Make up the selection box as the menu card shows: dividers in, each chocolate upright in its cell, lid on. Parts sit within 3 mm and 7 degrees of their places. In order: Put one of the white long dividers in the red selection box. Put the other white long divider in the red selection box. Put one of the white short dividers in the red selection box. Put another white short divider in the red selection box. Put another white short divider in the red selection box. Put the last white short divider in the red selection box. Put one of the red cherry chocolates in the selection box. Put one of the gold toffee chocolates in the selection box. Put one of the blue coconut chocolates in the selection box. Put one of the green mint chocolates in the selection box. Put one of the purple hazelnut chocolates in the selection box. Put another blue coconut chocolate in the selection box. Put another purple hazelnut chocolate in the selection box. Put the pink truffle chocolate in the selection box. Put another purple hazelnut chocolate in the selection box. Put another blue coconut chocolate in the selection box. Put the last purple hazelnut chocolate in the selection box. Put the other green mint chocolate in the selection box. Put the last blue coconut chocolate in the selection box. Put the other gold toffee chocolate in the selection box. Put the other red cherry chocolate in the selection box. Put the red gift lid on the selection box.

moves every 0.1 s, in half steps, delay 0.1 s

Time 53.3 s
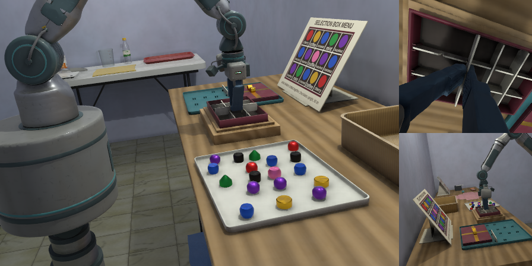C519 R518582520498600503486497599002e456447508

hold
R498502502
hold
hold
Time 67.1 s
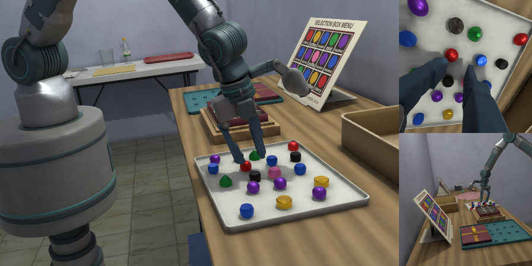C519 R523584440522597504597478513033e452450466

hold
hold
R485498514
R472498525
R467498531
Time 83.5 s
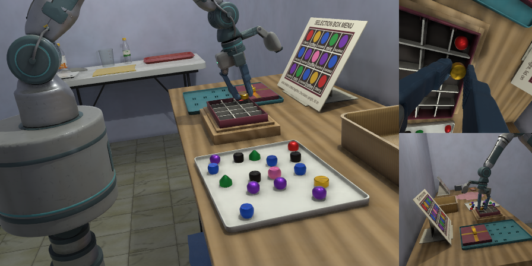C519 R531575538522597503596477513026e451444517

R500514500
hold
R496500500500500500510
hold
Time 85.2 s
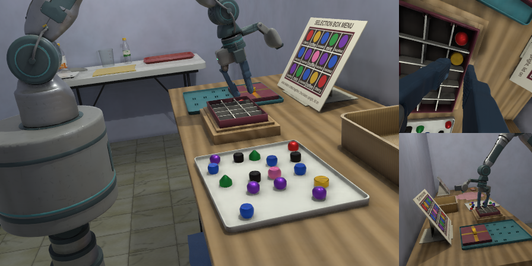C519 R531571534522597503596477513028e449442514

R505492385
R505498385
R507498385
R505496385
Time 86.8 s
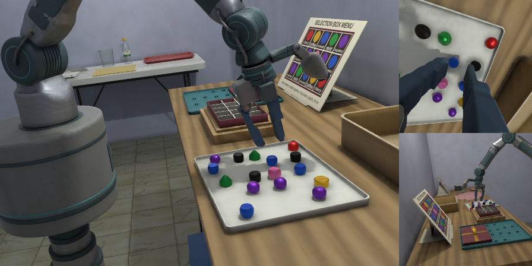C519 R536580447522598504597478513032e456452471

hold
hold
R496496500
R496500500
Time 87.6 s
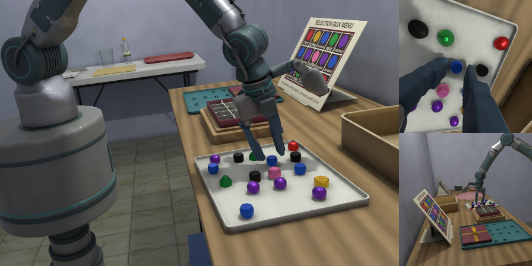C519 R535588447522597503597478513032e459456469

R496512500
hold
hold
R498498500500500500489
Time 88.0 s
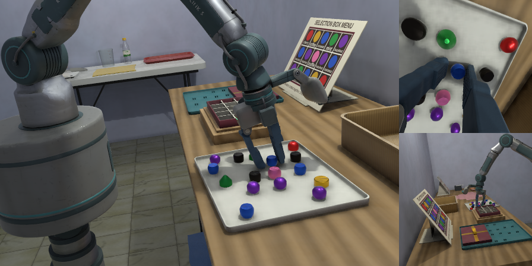C519 R535591447522597503597478513032e461458469

hold
hold
hold
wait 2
R498474502
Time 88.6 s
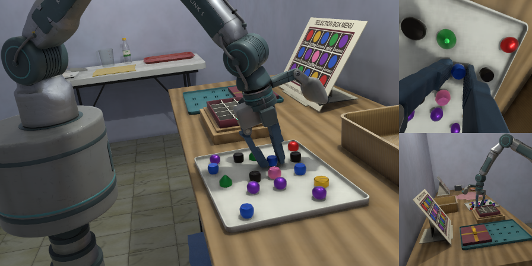C519 R535591447522598503597478513024e461458469

R496450504
R495422515
R497412528
R497416553
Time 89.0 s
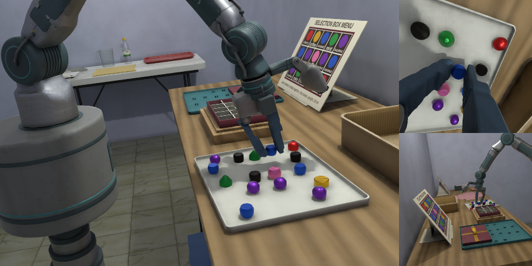C519 R535583448522597503597478513024e457453471

R495434577
R493460595
R494480603
R492494607
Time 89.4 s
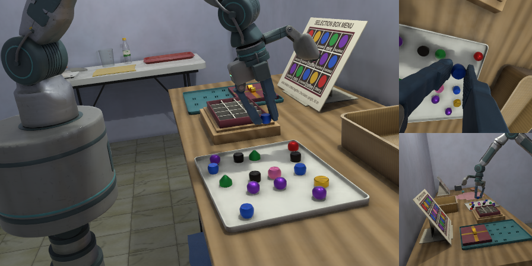C519 R535569462522597503597478513024e451444480

R494496607
R492496607
R493496609
R493496609
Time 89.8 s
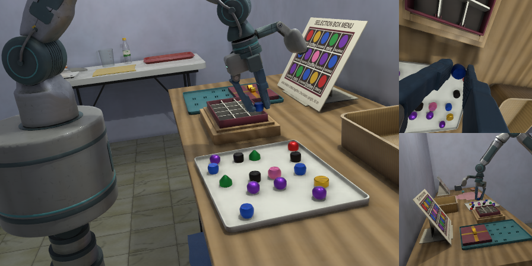C519 R534569484522598502597478513024e450442491

R492498607
R492498607
R492498607
R494502605
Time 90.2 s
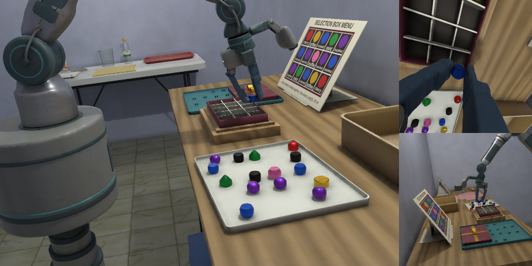C519 R533569509522597502597478513024e449441504

R493508597
R494522567
R497530532
R499522508
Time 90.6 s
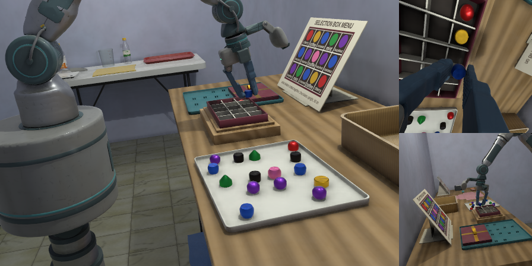C519 R533571525522598502597478513024e450443511

R498506502
hold
hold
R498504500
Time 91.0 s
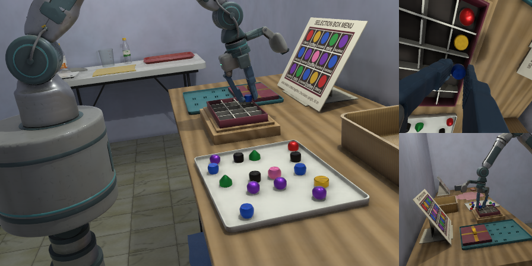C519 R533574527522597503597478513024e452444511

R498512498
R498516498
R498512500
R498506500
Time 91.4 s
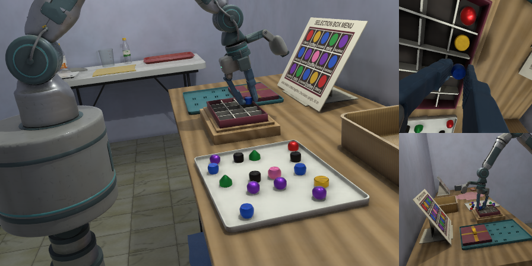C519 R533577527522597503597478513024e453445511

R498500500500500500510
hold
hold
hold
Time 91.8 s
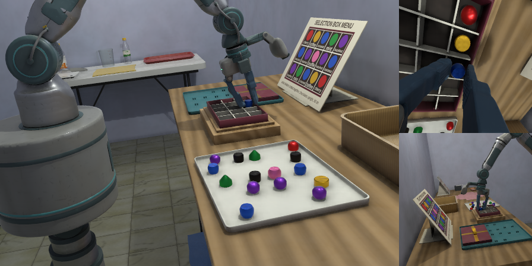C519 R533578527522597503597478513032e454446512

hold
R498498500500500498493
hold
hold
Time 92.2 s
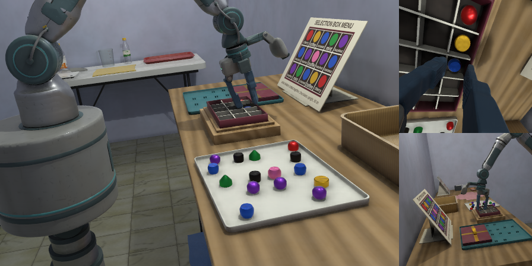C519 R533578527522597503597478513034e454446512

hold
hold
hold
R498490500
R496486500500500502500
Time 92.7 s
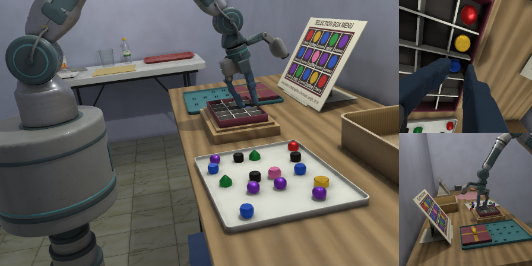C519 R533578527523597503596477513027e454446512

R492488501501500506500
R488494499499500510473
R484498498497500514500
R482500498498500516500
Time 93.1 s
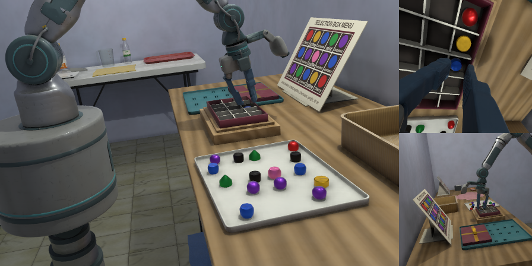C519 R532576526519598503597481513027e453445511

R480500498498500518500
R480498498498500518500
R482498500498500516500
R486496499497500512500
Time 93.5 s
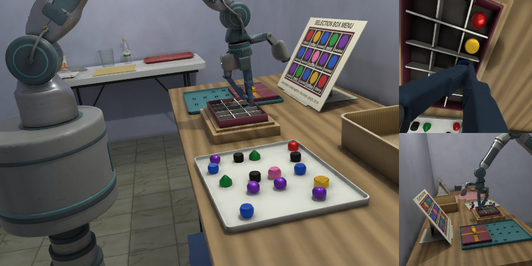C519 R528577526506600501599494513000e455447512

hold
R496498500500500502500
R496510500
R498520500
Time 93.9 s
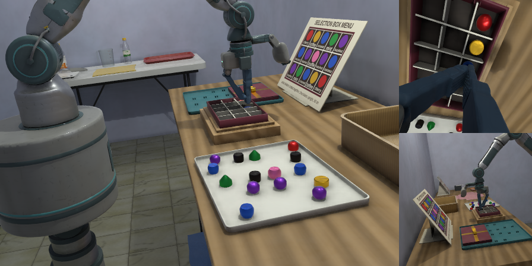C519 R527576526500600500599500513000e456448512

R498520500
R498512500
R502504500
R504502500
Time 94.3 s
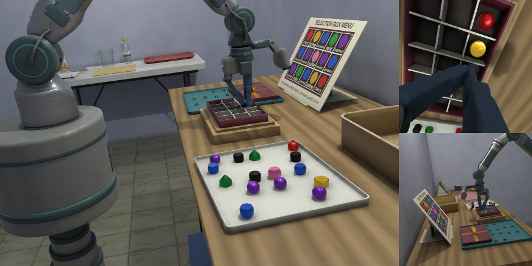C519 R527580526500600500599500513000e458450512

hold
hold
hold
R500480500
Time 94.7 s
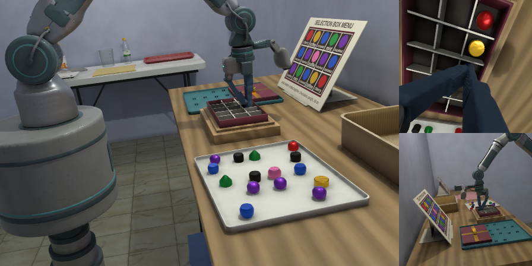C519 R527580526500600500599500513000e459450512

R500456496
R493438475498506498500
R485442447498516496533
R480462420498524496500
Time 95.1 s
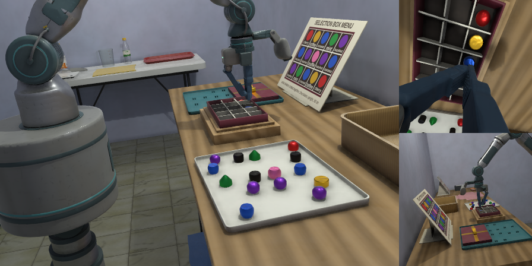C519 R527572522501600499599499510000e455447511

R478484402497528494500
R478498394497530494500
R478498394497532494500
R478496394495532494500
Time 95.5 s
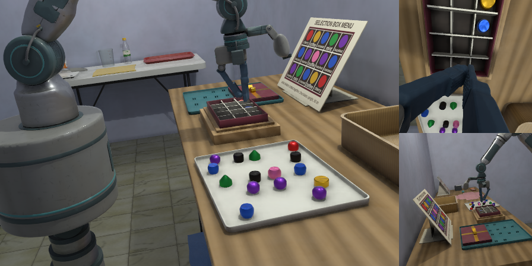C519 R523569502505600498599495490006e449441502

R476498394495530494500
R476498394495530492500
R478498394495532492500
R476496394495532494500
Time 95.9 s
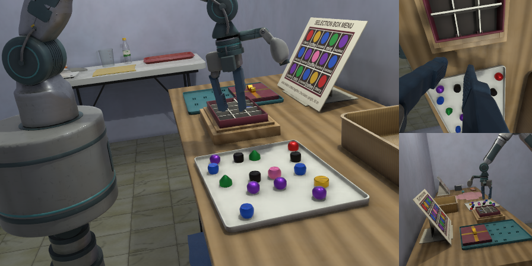C519 R518569480509599495594490468033e445438493

R476496394495532494500
R475496392495530492500
R475496392495530492500
R477496392495532494500
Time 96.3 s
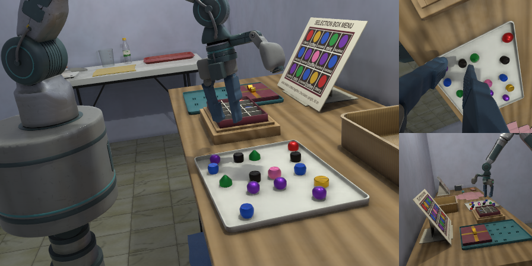C519 R513569458512599491584485448033e442437484

R478500394495532494500
R478506394495532494500
R476514398495530494500
R479538414495524494500
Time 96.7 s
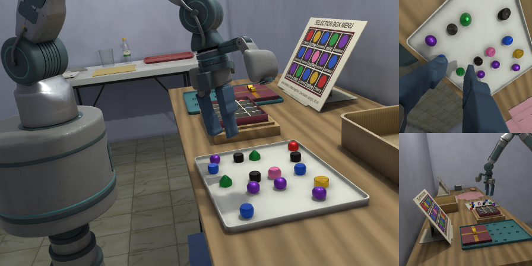C519 R508570436513598486569481430033e440438475

R486562435496518496500
R493566465496512498500
R497552486
R498526498498500498500
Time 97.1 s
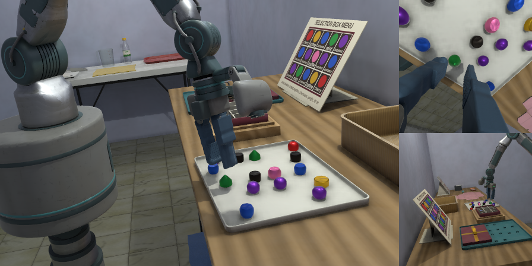C519 R506583424513598482560478423033e445445465

hold
hold
hold
R498518502
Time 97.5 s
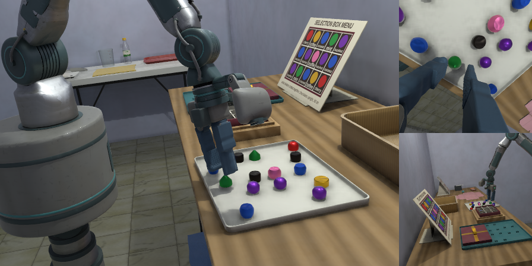C519 R506584424514597482560477423033e446446465

R498536504
R496538504
R496524504
R496512502
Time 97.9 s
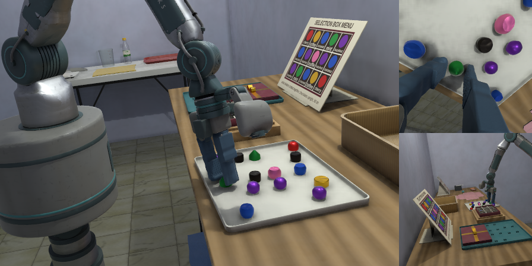C519 R506590424514597482560477423033e449449463

hold
hold
hold
hold
R498500500500500500489
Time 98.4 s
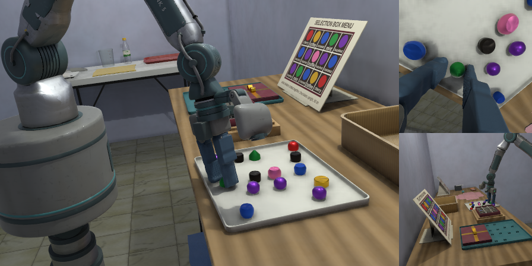C519 R506591424513598482560478423033e450450463

hold
R498500500
hold
hold
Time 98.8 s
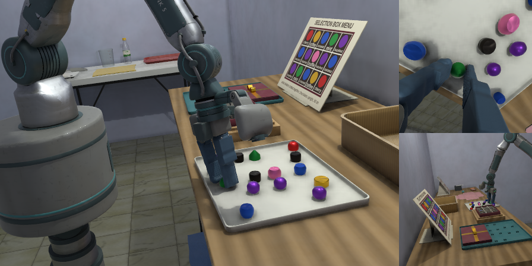C519 R506591424513598483560478423026e450450462

hold
R498476500
R498450502
R501420514500496498500
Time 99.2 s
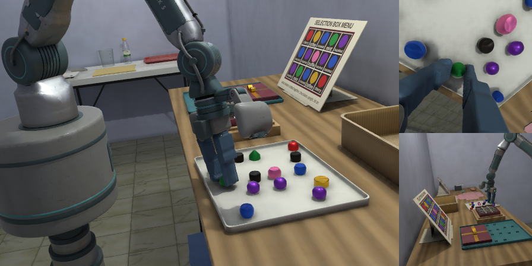C519 R506589424513598482560478423025e449449463

R507408531500490500500
R516414557500482500500
R522436578500474500500
R527462596500468500500
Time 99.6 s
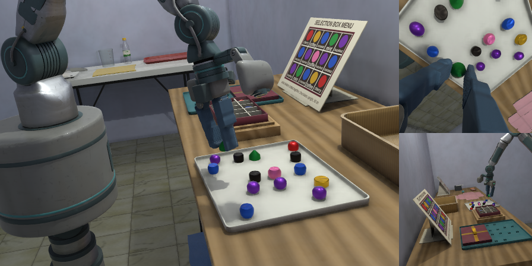C519 R509571435516597484569477431025e440438473

R530482604502466500500
R531494608502466500500
R531498608502466500500
R531498610502466500500
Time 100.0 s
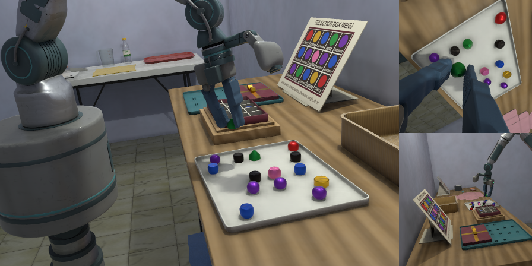C519 R515569454519597487582477447025e440437481

R531498610502464500500
R531498608502464500500
R531498608502464498500
R531498610502464498500
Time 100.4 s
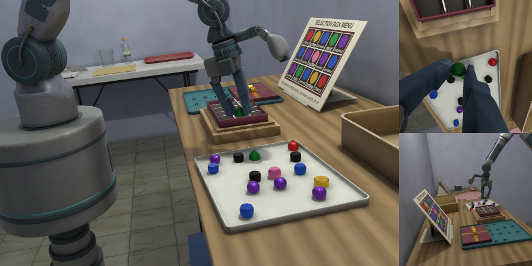C519 R523569479521597493594478473025e443437491

R529498610502466500500
R531498610502466500500
R531498608502464500500
R528502606502464500500
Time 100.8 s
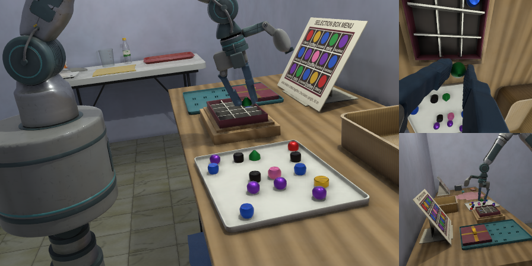C519 R529569498522598498597478494025e446438498

R526510598502468498500
R519522568502478498500
R509532535502488500500
R503524512
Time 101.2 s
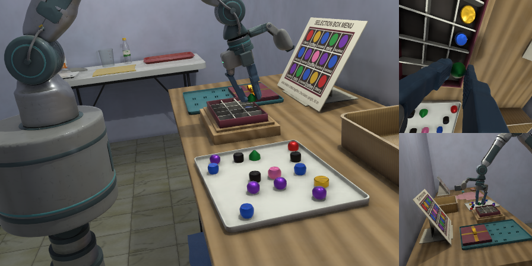C519 R534572515522598502597478513025e451442505

hold
hold
hold
R498504500
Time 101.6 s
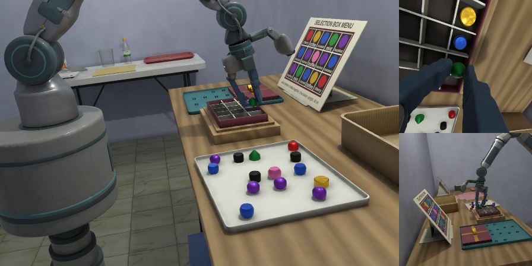C519 R534574516522598503597478514025e453444506

R498512500
R498516500
R498512500500500498500
R496506500
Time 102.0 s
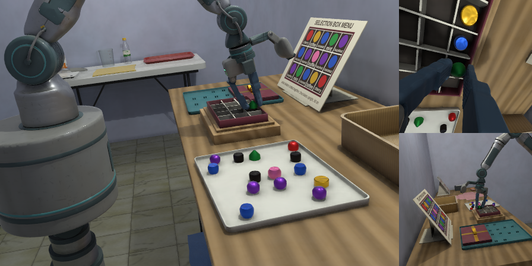C519 R534577516522598503597478514025e454445506

R496500500500500500510
hold
hold
hold
